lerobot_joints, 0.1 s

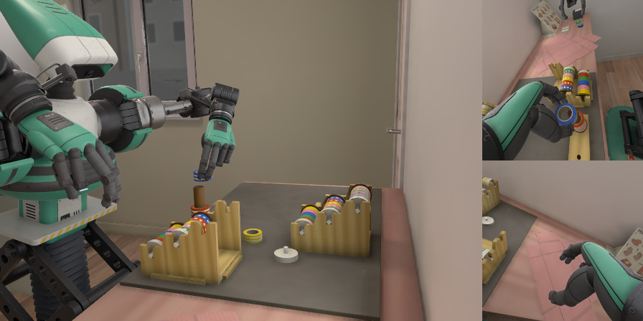R joints 104 95 -68 132 -91 77 -133, 411 -298 1090, 1 18 -98, 100 -7 0, 65, tips 15 7 124, 23 87 125, 6 87 125, -10 40 66, -22 39 59. L joints 110 73 -91 127 117 -60 -1, 372 118 1026, -26 -16 -95, -54 84 1, 38, tips 15 -19 124, 24 -72 126, 6 -72 125, -9 -40 59, -21 -40 54. Torso joints 228. Base. Camera 878 -763 1260, -41 89 -20, 91 41 -4
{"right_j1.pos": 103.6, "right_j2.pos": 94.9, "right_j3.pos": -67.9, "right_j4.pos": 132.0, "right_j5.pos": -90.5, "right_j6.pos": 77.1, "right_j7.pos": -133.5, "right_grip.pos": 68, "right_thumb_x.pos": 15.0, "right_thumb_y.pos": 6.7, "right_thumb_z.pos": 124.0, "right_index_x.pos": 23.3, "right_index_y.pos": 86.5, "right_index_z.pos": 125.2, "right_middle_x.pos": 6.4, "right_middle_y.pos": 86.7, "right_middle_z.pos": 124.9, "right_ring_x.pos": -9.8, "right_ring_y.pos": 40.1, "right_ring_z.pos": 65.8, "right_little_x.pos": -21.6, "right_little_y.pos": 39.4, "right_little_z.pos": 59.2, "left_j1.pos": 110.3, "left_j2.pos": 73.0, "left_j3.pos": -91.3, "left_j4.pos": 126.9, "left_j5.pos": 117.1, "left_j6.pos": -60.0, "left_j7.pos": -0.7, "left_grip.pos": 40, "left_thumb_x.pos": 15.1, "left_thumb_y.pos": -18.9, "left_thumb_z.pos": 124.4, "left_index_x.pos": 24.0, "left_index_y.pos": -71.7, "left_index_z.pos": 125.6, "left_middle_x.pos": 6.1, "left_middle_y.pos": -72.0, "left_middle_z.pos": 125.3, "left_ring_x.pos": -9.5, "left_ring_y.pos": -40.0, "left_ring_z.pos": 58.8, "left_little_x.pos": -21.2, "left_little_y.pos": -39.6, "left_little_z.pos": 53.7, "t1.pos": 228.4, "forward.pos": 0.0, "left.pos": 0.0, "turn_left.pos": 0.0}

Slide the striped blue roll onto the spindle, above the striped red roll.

{"right_j1.pos": 103.4, "right_j2.pos": 94.9, "right_j3.pos": -68.1, "right_j4.pos": 132.0, "right_j5.pos": -90.7, "right_j6.pos": 77.0, "right_j7.pos": -133.4, "right_grip.pos": 67, "right_thumb_x.pos": 15.2, "right_thumb_y.pos": 6.5, "right_thumb_z.pos": 124.1, "right_index_x.pos": 23.2, "right_index_y.pos": 86.6, "right_index_z.pos": 125.1, "right_middle_x.pos": 6.5, "right_middle_y.pos": 86.5, "right_middle_z.pos": 124.9, "right_ring_x.pos": -9.8, "right_ring_y.pos": 40.0, "right_ring_z.pos": 65.4, "right_little_x.pos": -20.8, "right_little_y.pos": 39.5, "right_little_z.pos": 59.4, "left_j1.pos": 109.5, "left_j2.pos": 71.7, "left_j3.pos": -91.5, "left_j4.pos": 128.4, "left_j5.pos": 115.1, "left_j6.pos": -58.2, "left_j7.pos": 2.0, "left_grip.pos": 24, "left_thumb_x.pos": 16.4, "left_thumb_y.pos": -35.0, "left_thumb_z.pos": 121.2, "left_index_x.pos": 22.9, "left_index_y.pos": -62.7, "left_index_z.pos": 124.2, "left_middle_x.pos": 6.0, "left_middle_y.pos": -63.8, "left_middle_z.pos": 123.1, "left_ring_x.pos": -9.5, "left_ring_y.pos": -40.9, "left_ring_z.pos": 57.6, "left_little_x.pos": -21.1, "left_little_y.pos": -40.6, "left_little_z.pos": 52.3, "t1.pos": 228.9, "forward.pos": 0.0, "left.pos": 0.0, "turn_left.pos": 0.0}
